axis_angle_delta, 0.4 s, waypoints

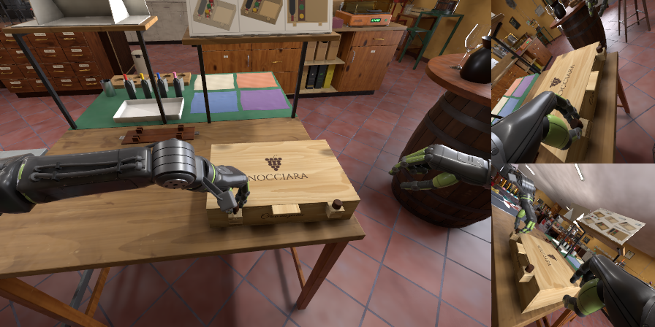R 419 -414 176, 39 41 -83, 58 59 56, 14, tips 15 26 124, 15 67 126, 6 43 74, -10 40 66, -21 39 60. L 423 -15 118, -1 -1 -100, -66 75 0, 12, tips 15 -34 124, 23 -61 125, 6 -61 125, -10 -43 56, -22 -42 51. Base. Head -6 42. Camera 104 -11 545, 74 -8 -67, -10 -99 0

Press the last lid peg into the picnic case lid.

right position: 0.0 0.0 0.0; rotation: 0.49 -0.78 -0.39 0.3; gripper: 1.5; thumb: 0.0 0.0 0.0; index: 0.0 0.0 0.0; middle: 0.0 0.0 0.0; ring: 0.0 0.0 0.1; little: 0.0 0.0 0.0
left position: 0.0 0.0 -0.6; rotation: 0.60 -0.80 0.02 0.3; gripper: 0.0; thumb: 0.3 -2.7 -1.1; index: -0.2 1.6 -0.6; middle: -0.1 1.5 -0.8; ring: 0.0 0.0 0.0; little: 0.0 0.0 0.0
base: 0.0 0.0 0.0
